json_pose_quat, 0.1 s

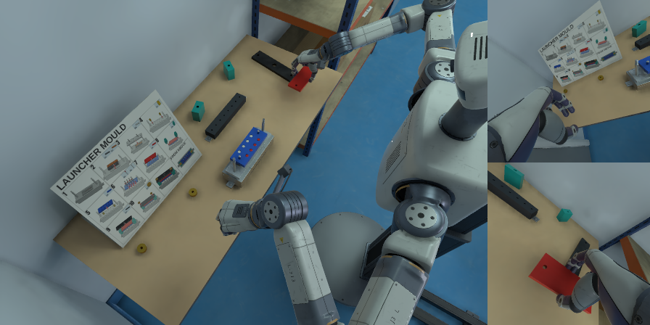R 469 -417 75, 0 0 -100, 98 -21 0, 52, tips 15 14 124, 23 82 126, 7 82 125, -10 41 57, -22 41 52. L 449 319 244, -1 0 -100, -100 -9 1, 23, tips 14 -28 125, 24 -65 125, 6 -66 126, -10 -40 66, -22 -39 60. Base. Camera 324 591 1045, 19 -48 -86, -93 -37 0
{"right": {"position": [0.469, -0.417, 0.075], "rotation": [0.001, 0.777, 0.629, 0.001], "gripper": 0.052, "thumb": [0.015, 0.014, 0.124], "index": [0.023, 0.082, 0.126], "middle": [0.007, 0.082, 0.125], "ring": [-0.010, 0.041, 0.057], "little": [-0.022, 0.041, 0.052]}, "left": {"position": [0.449, 0.319, 0.244], "rotation": [0.002, 0.738, -0.675, -0.003], "gripper": 0.023, "thumb": [0.014, -0.028, 0.125], "index": [0.024, -0.065, 0.125], "middle": [0.006, -0.066, 0.126], "ring": [-0.010, -0.040, 0.066], "little": [-0.022, -0.039, 0.060]}, "base": [0.000, 0.000, 0.000]}

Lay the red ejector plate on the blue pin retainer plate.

{"right": {"position": [0.477, -0.375, 0.111], "rotation": [0.001, 0.776, 0.630, 0.000], "gripper": 0.038, "thumb": [0.016, 0.037, 0.120], "index": [0.023, 0.070, 0.125], "middle": [0.006, 0.069, 0.123], "ring": [-0.011, 0.042, 0.056], "little": [-0.022, 0.042, 0.051]}, "left": {"position": [0.450, 0.320, 0.243], "thumb": [0.015, -0.027, 0.124], "middle": [0.006, -0.066, 0.125], "little": [-0.021, -0.039, 0.059]}}
